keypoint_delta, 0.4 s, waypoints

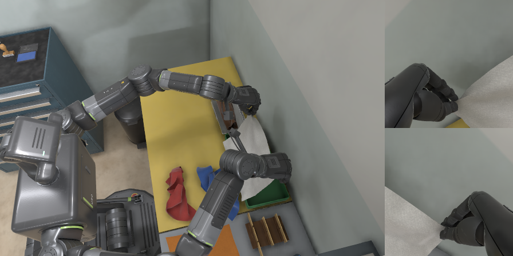R 221 767 297, 23 97 5, 95 -24 20, 0, tips 15 40 126, 21 53 126, 3 49 127, -12 47 122, -28 49 109. L 172 775 529, 23 97 5, -95 23 -21, 0, tips 15 -40 125, 22 -52 126, 4 -51 125, -12 -47 121, -27 -48 110. Base. Camera 1037, -5 86 52, 100 6 0

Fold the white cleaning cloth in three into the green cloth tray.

R488507497497500499497500499t502523492i499489496m501494497r500501499l500500500 L487507497500501500500501500t502482493i499510496m500504498r500499500l500500500 B500500500
